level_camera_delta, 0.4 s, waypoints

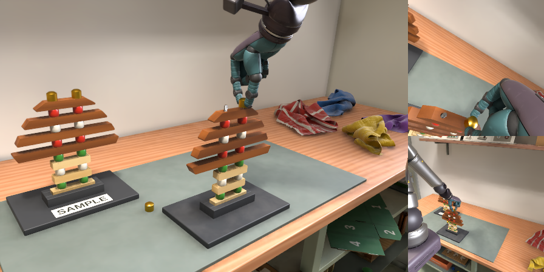R 83 149 641, 0 100 0, -42 0 91, 6, tips 15 32 124, 16 61 125, 7 45 62, -10 43 56, -22 41 51. Base. Camera 394, 1 33 94, 100 -4 0

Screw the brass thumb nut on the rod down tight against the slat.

R500500500500500500503t489499500i510501500m500500503r500498503l501499503 B500500500
